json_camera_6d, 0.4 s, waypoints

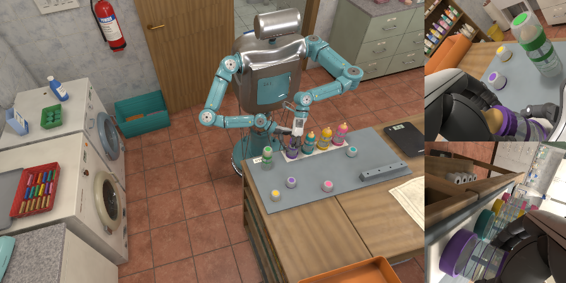R 424 30 1398, 40 90 -18, 91 -36 22, 45, tips 15 16 124, 20 76 126, 5 76 125. L 418 -1 1353, 10 64 77, 19 -77 61, 39, tips 16 -19 124, 21 -73 125, 4 -73 125. Base. Camera 2063, -9 -64 -76
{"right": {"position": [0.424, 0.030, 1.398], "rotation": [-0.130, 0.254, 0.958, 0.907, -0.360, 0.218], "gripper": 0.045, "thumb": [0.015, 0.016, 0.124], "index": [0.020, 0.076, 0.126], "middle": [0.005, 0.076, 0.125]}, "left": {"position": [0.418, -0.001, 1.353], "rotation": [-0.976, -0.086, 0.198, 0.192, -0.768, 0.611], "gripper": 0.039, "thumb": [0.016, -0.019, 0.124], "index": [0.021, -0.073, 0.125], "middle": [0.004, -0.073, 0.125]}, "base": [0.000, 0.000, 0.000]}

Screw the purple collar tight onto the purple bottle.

{"right": {"position": [0.424, 0.030, 1.398], "rotation": [-0.130, 0.254, 0.958, 0.907, -0.360, 0.219], "gripper": 0.030, "thumb": [0.015, 0.038, 0.120], "index": [0.020, 0.062, 0.123], "middle": [0.005, 0.069, 0.123]}, "left": {"position": [0.420, -0.002, 1.354], "rotation": [-0.582, -0.590, 0.560, 0.808, -0.498, 0.315], "gripper": 0.024, "thumb": [0.016, -0.041, 0.119], "index": [0.020, -0.059, 0.122], "middle": [0.004, -0.065, 0.123]}, "base": [0.000, 0.000, 0.000]}
